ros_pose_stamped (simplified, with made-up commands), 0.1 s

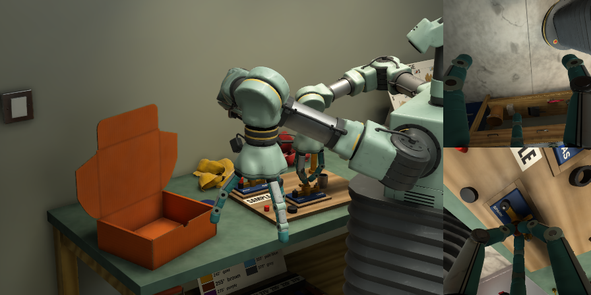R 463 -210 85, 0 0 -100, 4 -100 0, 9, tips 0 -12 146, 13 2 145, -9 9 146. L 183 581 334, 0 0 -100, 0 -100 0, 142, tips 0 82 147, 71 -41 147, -71 -41 147. Base. Camera -419 1669 913, 50 -80 -33, -85 -53 0
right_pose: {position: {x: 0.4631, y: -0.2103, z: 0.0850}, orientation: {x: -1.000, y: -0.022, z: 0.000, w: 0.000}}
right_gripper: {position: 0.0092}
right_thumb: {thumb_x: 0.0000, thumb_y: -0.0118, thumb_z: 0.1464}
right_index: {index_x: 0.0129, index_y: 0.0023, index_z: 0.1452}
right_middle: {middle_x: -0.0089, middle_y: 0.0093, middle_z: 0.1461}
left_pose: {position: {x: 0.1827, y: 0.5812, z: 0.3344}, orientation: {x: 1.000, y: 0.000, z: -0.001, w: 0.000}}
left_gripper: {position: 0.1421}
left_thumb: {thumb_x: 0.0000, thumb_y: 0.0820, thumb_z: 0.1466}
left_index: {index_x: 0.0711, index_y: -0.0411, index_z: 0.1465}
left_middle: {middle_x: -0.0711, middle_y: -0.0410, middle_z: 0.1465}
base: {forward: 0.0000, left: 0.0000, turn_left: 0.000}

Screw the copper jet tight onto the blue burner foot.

right_pose: {position: {x: 0.4631, y: -0.2105, z: 0.0879}, orientation: {x: -1.000, y: -0.030, z: 0.000, w: 0.000}}
right_gripper: {position: 0.0142}
right_thumb: {thumb_x: 0.0000, thumb_y: -0.0148, thumb_z: 0.1463}
right_index: {index_x: 0.0159, index_y: 0.0043, index_z: 0.1452}
right_middle: {middle_x: -0.0119, middle_y: 0.0103, middle_z: 0.1461}
left_pose: {position: {x: 0.1828, y: 0.5815, z: 0.3342}, orientation: {x: 1.000, y: 0.000, z: -0.001, w: 0.001}}
base: {forward: 0.0000, left: 0.0001, turn_left: 0.000}
